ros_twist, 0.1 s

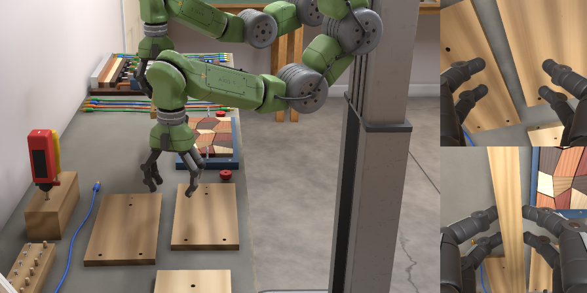R 454 -24 195, 0 0 -100, -100 0 0, 21, tips 18 -22 145, 18 15 146, -18 17 146, -18 -19 147. L 395 317 90, 0 0 -100, -96 29 0, 65, tips 19 40 146, 18 -41 147, -18 -41 147, -18 41 147. Base. Camera 299 1466 679, 0 -92 -40, -100 1 0

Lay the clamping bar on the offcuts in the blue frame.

right_twist: {linear: {x: 0.000, y: 0.000, z: 0.000}, angular: {x: 0.00, y: 0.00, z: 0.00}}
right_gripper: {position: 0.006}
right_thumb: {thumb_x: 0.000, thumb_y: 0.000, thumb_z: 0.000}
right_index: {index_x: 0.000, index_y: 0.000, index_z: 0.000}
right_middle: {middle_x: 0.000, middle_y: 0.000, middle_z: 0.000}
right_ring: {ring_x: 0.000, ring_y: 0.000, ring_z: 0.000}
left_twist: {linear: {x: 0.000, y: 0.000, z: 0.000}, angular: {x: 0.00, y: 0.00, z: 0.00}}
left_gripper: {position: 0.065}
left_thumb: {thumb_x: 0.000, thumb_y: 0.000, thumb_z: 0.000}
left_index: {index_x: 0.000, index_y: 0.000, index_z: 0.000}
left_middle: {middle_x: 0.000, middle_y: 0.000, middle_z: 0.000}
left_ring: {ring_x: 0.000, ring_y: 0.000, ring_z: 0.000}
cmd_vel: {linear: {x: -0.224, y: -0.164}, angular: {z: 0.00}}
